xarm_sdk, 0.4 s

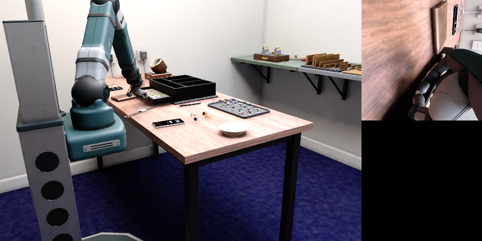R 404 483 28, 69 8 -72, -20 98 -8, 0, tips 18 35 107, 19 54 108, 7 45 63. Base. Camera -80 -1011 419, 39 87 -31, 91 -42 -3
arm.set_servo_cartesian([403.7, 483.3, 27.7, -173.6, 43.4, -164.0])
arm.set_gripper_position(0)
arm.move_thumb(18.2, 35.0, 106.7)
arm.move_index(18.8, 54.1, 108.2)
arm.move_middle(6.5, 45.2, 62.8)
base.move(0.0, 0.0, 0.0)

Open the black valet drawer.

arm.set_servo_cartesian([396.4, 483.8, 26.5, -173.2, 43.0, -163.2])
arm.move_thumb(18.2, 40.1, 103.7)
arm.move_index(19.7, 49.2, 105.3)
arm.move_middle(6.5, 45.5, 63.0)
